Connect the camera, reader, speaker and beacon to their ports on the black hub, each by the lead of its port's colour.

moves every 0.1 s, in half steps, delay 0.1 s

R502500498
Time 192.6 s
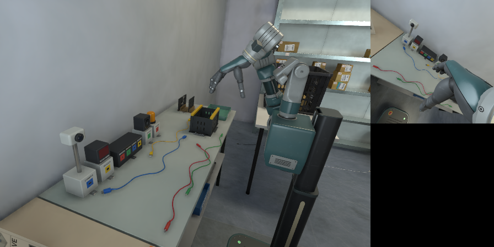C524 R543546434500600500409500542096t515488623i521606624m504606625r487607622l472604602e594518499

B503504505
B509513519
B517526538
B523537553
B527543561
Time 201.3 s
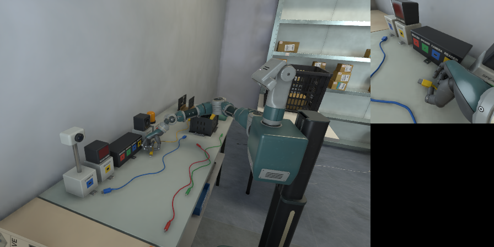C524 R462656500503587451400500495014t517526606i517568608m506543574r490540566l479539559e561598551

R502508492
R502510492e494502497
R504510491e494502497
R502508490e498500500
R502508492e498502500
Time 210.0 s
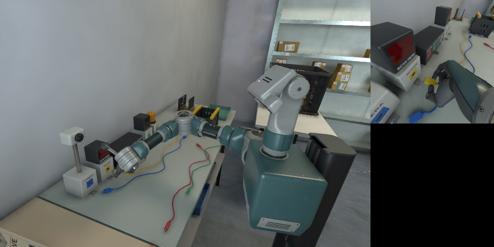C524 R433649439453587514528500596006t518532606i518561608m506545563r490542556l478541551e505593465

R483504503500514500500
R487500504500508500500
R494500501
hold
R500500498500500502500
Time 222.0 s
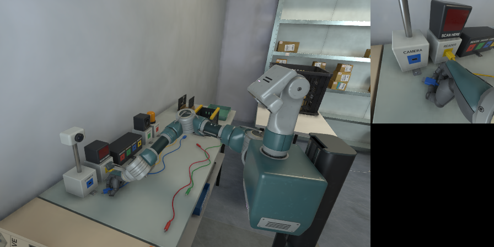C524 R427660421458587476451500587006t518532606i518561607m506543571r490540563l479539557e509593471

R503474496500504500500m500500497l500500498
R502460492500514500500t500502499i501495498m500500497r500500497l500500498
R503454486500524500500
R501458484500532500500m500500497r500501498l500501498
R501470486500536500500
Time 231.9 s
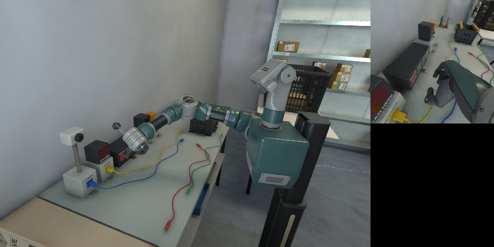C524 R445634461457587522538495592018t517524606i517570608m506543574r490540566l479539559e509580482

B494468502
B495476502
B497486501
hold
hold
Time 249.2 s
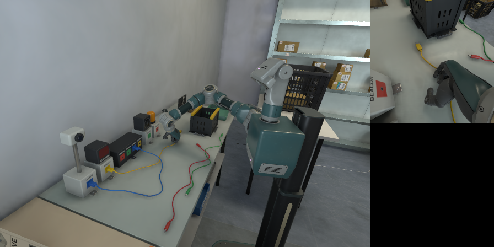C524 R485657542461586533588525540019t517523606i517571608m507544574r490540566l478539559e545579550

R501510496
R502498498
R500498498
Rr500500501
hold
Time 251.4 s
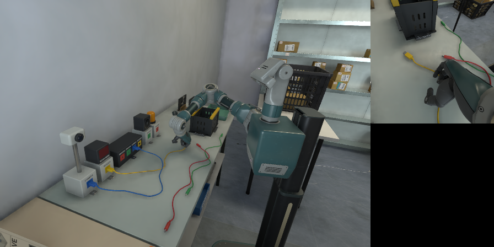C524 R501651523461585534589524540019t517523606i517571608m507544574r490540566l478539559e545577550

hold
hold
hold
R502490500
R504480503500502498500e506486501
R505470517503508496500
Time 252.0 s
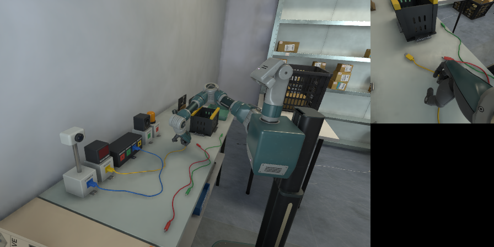C524 R501650523461586535589524540019t517523606i517571608m507544574r490540566l478539559e546577550

R506466534503512493500
R511474551505518487500
R512486563507522485500
R511500567507524485500
R511512567507524485500
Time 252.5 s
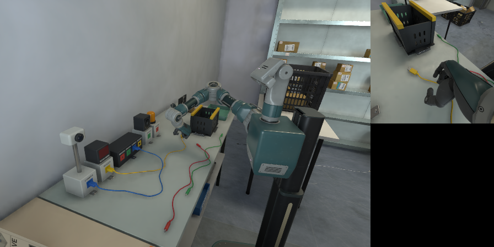C524 R503644536476587543596513526019t517523606i517571608m507544574r490540566l478539559e549574552

R510522565505522485500
R509530561505520487500
R507534546504514491500
R506534530503508494500
R503524515500504498500
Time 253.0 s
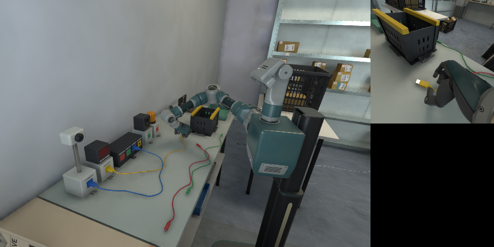C524 R506651552495587548600501509019t517523606i517571608m507544574r490540566l478539559e550579554

R501514504
R502506500
hold
hold
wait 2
R500502498t500502500i500498500
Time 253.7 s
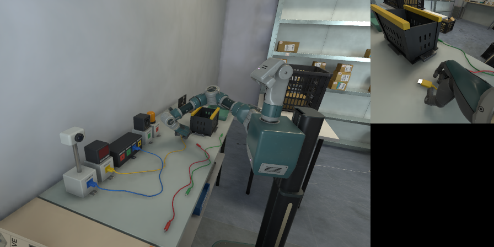C524 R506655554496587548600500508019t517523606i517571608m507544574r490540566l478539559e550581554

R500506500500498500500t500507498i501493497m500500498r500500498l501500499e493496495
R502508502t500502500i500498500m499500500r500500499l501500500e496498497
R502508502502498500500t500508498i501493498m500500498r500500498l500500499
R502510502t500497501i500501501m500500501r500500501l500500501
R502508502500498500500t500498501i500502501
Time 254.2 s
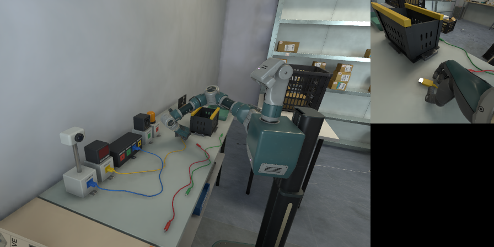C524 R506657555495587549600500510010t517530605i518564606m506544573r490540565l479539559e549582553

R501508504
R501508504
R501510504
R502508502
R502508502
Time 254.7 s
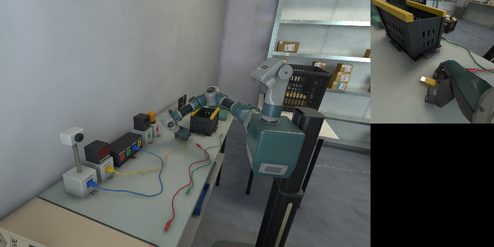C524 R506660556495587548599500510015t517526606i517568608m506544574r490540566l479539560e549582553

R502498498
hold
hold
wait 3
Rt500503500i500497500
R501496496t500505500i500495500
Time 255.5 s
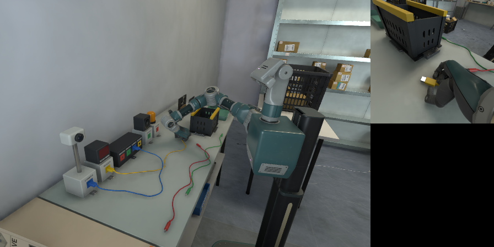C524 R506660556495587549599500510016t517526606i517568608m506544574r490540566l479539560e549583554

R501498496
R503500496i500495500
R502502498i500495500
Rt500501500i500495500
Ri500499500
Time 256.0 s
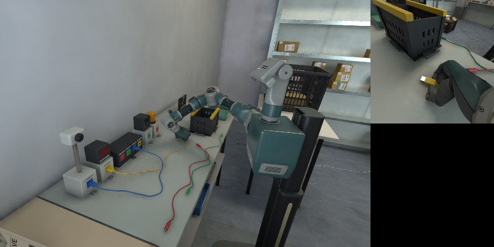C524 R506660556495587549599500510007t517531606i518562608m506544574r490540566l479539560e549583554

Rt500501499i500498499m500500499r500500499l500500499
Rt501504497i501495497m500500497r500500497l500500497
Rt501506497i502493496l501500497
R502498498t500503498i501495498m500500497r500500497
R501488496t500503499m500500497r500500497l501501498
R498474491500496500500m500500497l500500498
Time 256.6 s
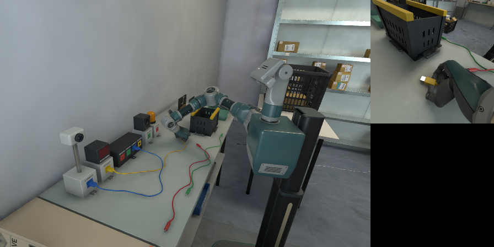C524 R506660556495587548599500510006t518532606i519561608m507544571r490540563l479539557e549582554

R488458477500488500500m500500497r500500497l500500498
R477448461500480500500m500500497r500500497l500500498
R466452445500472500500
R459464437502466500500m500500497r500501498l500501498
R456474434502464500500
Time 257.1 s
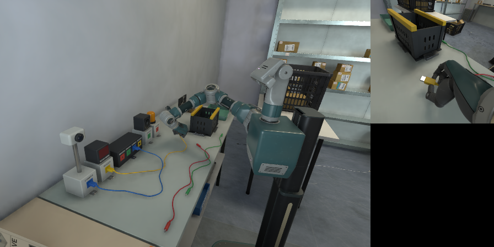C524 R499649547487587547596500527006t518532606i518561608m507544566r490540559l479540554e545577549

R456480434500464500500
R456488434500462500500m500501499r500501499l500501499
R453492436500462500500e463488460
R451494436500464500500e465484459
R451496436500464500500r499501499e469488461
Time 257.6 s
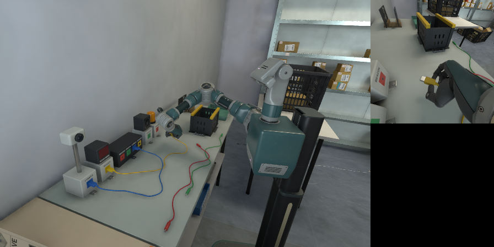C524 R487645531473587541583499556006t518532606i518561608m507545564r490541558l478541552e537574542

R451498438500464500500
R449500439500464502500
R445504438500462502500
R444506440500462500500
R441508446500466500500
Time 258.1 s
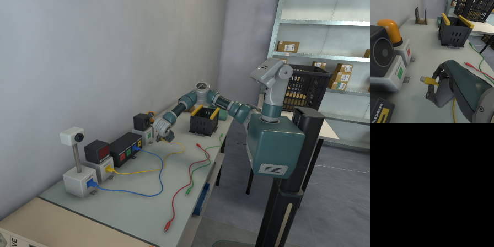C524 R471646513460587528556500583006t518532606i518561608m507545564r490542557l478541552e527573528

R440510452500468500500r500501499
R446512465500474502500i501494497m500500499
R455510479500482502500t499504498i501493497l500500499
R471508492t499505497i501492496
R486504497500496500500t500502499i501495498
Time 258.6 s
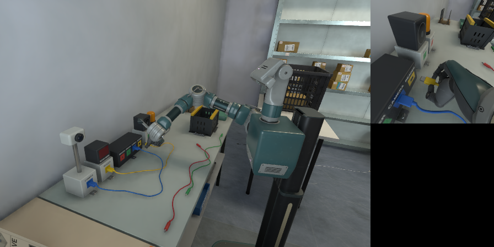C524 R457649503455587518537500593006t518532606i518561608m507545563r490543556l478542552e523575522

R496500499t500502499
hold
hold
hold
hold
R498500500502502498500
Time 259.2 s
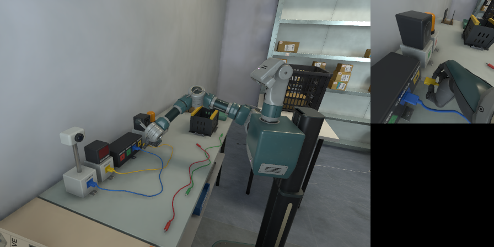C524 R454649503455588517535500594006t518532606i518561608m507545563r490543556l478542551e522575521

R493500503505504497500
R491502502
R494500501502502498500
R494498501
R494498501502500500500
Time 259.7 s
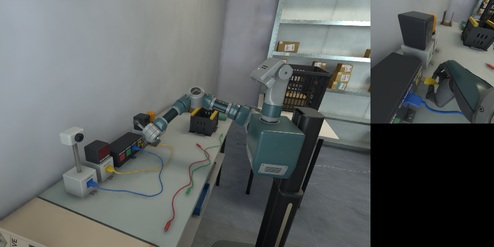C524 R452649504457588520537497593006t518532606i518561608m507545563r490543556l478542551e521576518

R494498501
R494498501
R494498501500502500500
R494498501500504500500
hold
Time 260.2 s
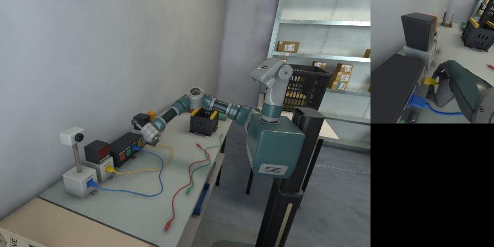C524 R450649505457588521538496592006t517532606i518561608m507545563r490543556l478542551e520577517

Ri501494497
Rl501500501
Rm500500501
hold
hold
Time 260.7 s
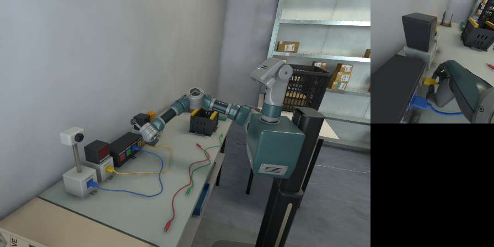C524 R450649505457588521539496592006t517532606i518561608m507545563r490543556l478542552e520577517

hold
hold
hold
R496498499500502500500t501503499i501493497
R492498500500504500500t501506497i501490495r500500501
R488498500500506500500t502509496i502488494r500499500
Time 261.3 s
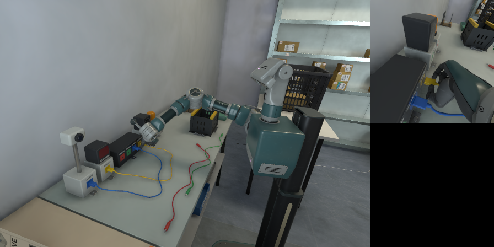C524 R449649506458588522540496592006t517532606i518561608m507545564r490543556l478542552e520578516

R486500499500506500500t503511495i503486492m500500499r500500499
R484500499500506500500t503513493i503484490l500500499
R486498499500506500500t503516492i503483489
R485498501t504517491i503481487
Rt505519490i501479486
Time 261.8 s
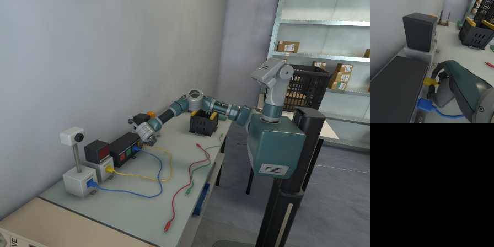C524 R448649506459588523544497590005t516533606i521561608m507545563r490543556l478542551e519579514

hold
R492500498
hold
R496500497502498500500
R502502498502496500500
R505502497500496500500
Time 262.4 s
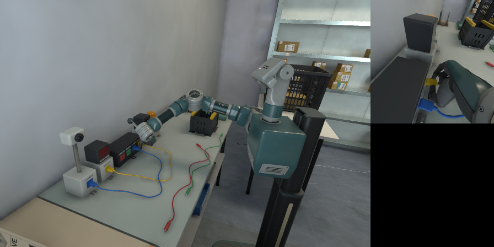C524 R447649506459588524544496590005t514533606i519561608m507545563r490543556l478541551e518579514

R507502497500496500500t508519489i504479485
R505500497
hold
hold
hold
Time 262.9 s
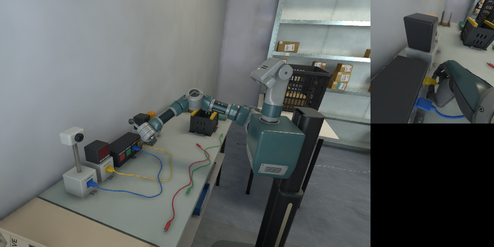C524 R448649506458588522541497591006t517532606i518561608m507545563r490543556l478541551e519578515

hold
R496500499
R492498500t504515493i504484490
R492498500t501505498i501494497
Rt500499500i501500500
Rt501498500i500501500
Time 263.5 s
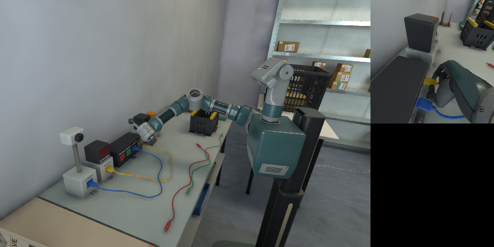C524 R447649506458588523541496591006t516532606i518561608m507545563r490543556l478541551e519578515

R496500499t502497501i500502500
Rt502496501i499503500
Rt502494501i499504500
Rt503494501
Rt503494501i500502500
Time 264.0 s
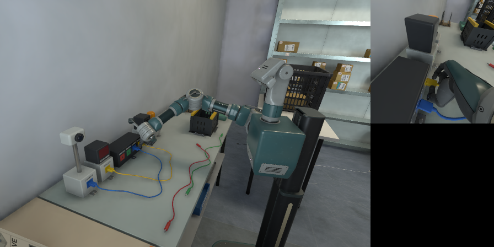C524 R447649507458588522541497591011t515529606i517566609m507545563r490543556l478542551e519578515

Rt504494501
hold
R497500493t505494501
R500498492t505494501
R506494491t505494501
R516486491t505491501i500502500m500499503r500499502l500499501
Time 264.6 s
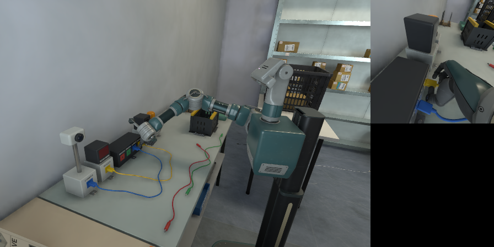C524 R448649507458588522541497591013t517528606i517566609m507545563r490543556l478542551e519578516

R544474492500508500500t503491501i500502499m500499507r500497503l501497503
R572466496500512500500m500498507r500498506l501498505
R593472506500516500500t499499500m500499507r500499504
R599482515500518500500t497505500m500500505r500500503
R602488518500520500500r500501504l500501503e532482545
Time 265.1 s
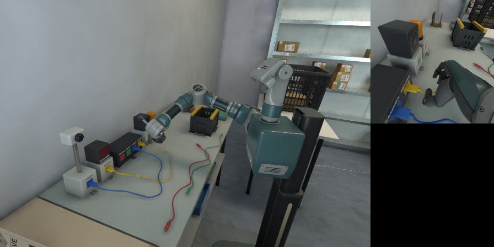C524 R463643507459588526549497587020t520520607i517568608m507543571r490540561l479539556e524573522

R602492518500522500500t498504500e532486543
R602498518498522500500r500500502l500500503e534480537
R602500518498522500500r500500502e534474533
R604502518500522500500r500499501e534484535
R604506520500522500500e537496542
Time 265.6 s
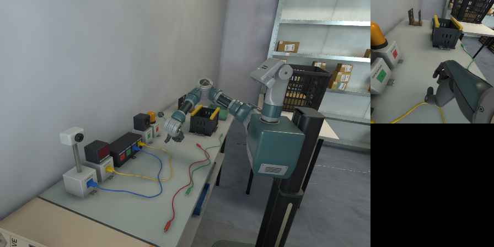C524 R491642513464587532564498576016t517525607i517568608m507544574r490541565l478539559e533567534

R602510522498522500500
R602512522500522500500
R600516521500522500500
R597520523500522500500
R591524524500520500500
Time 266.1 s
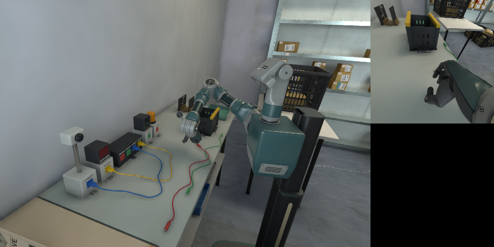C524 R520647520470587539579500561016t517525607i517568608m507544574r490540566l478539559e545570548

R583528522500518500500
R560530516500514500500e528518526
R539530512500510498500e515514515
R517522505
R506512501500502500500
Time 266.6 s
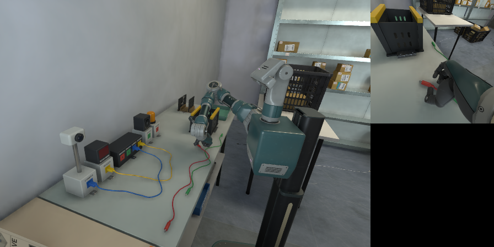C524 R534654525475587542585500552016t517525607i517568608m507544574r490540566l478539559e551575553

hold
R502500498
R502500498
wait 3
R500500498t500501500i500499500
R498504502t500505498i500495498m500500499r500500499l501500499
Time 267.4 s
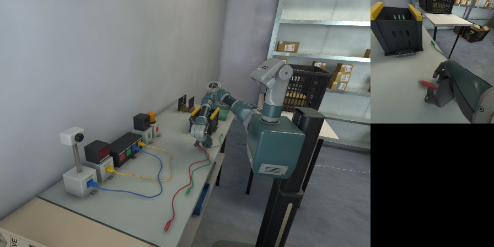C524 R534655525475587542586500552016t517525607i517568608m507544574r490540566l478539559e551575553

R495508503t500503500i500497500m500500501r500500501l501500500
R498510502500498500500t500506498i501494498m500500499r500500499l501500499
R498508502t500498501i500500501m500500501r500500501l500500501
R498508502t500501499i500498499
R500508502t500498501i500502501
